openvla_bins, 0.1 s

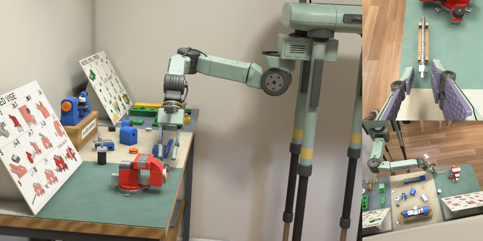R -43 107 1655, -8 93 -35, -100 -6 7, 29. Base. Camera 1355, 4 -97 -24

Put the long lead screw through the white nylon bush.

128 134 125 128 128 128 61 128 128 128
